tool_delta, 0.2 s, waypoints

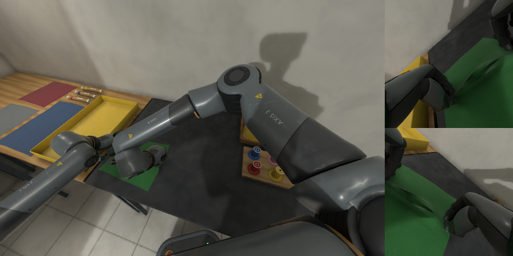R -155 553 294, 0 100 0, 30 0 95, 0, tips 18 39 122, 24 54 124, 6 57 124, -13 41 65. L -335 553 347, 0 100 0, -30 0 -95, 2, tips 17 -32 123, 24 -51 124, 6 -51 124, -13 -41 65. Base. Head -12 48. Camera 553, 0 74 67, 100 0 0

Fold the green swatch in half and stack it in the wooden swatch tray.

R500499503500500500500t500503499i500496499m500496498r500500500 L499501504499500500498t500493499i500504500m500503499r500500499 B500500500 E500500
